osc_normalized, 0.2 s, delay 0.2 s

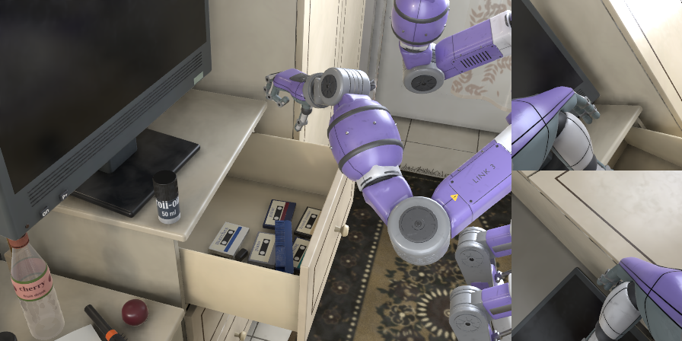R 564 -46 1195, 76 65 4, 61 -73 30, 96, tips 15 -12 123, 21 106 124, 4 106 125, -13 107 122. L 585 83 892, 34 -22 -91, -76 50 -41, 78, tips 15 -1 124, 24 -94 126, 7 -94 125, -10 -40 66. Camera 276 1162 1596, 26 -75 -61, -95 -32 -1

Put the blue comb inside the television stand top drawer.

done
